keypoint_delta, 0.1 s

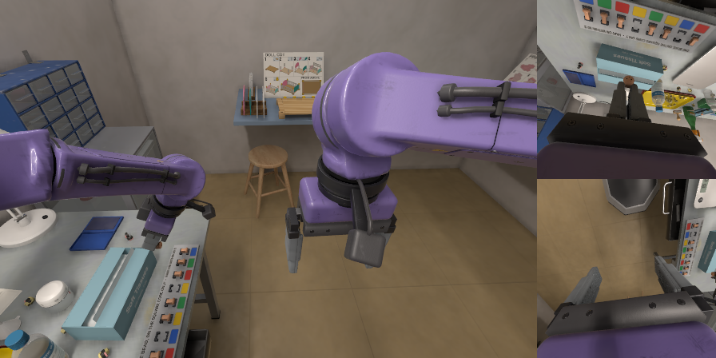R 85 293 211, 0 100 0, -100 0 -7, 94. L -270 464 375, -50 87 -3, 6 0 -100, 9. Base. Camera 669, 0 60 80, 100 0 0

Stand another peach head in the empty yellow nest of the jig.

R500500500 L501525499500500505500500496 B500500500
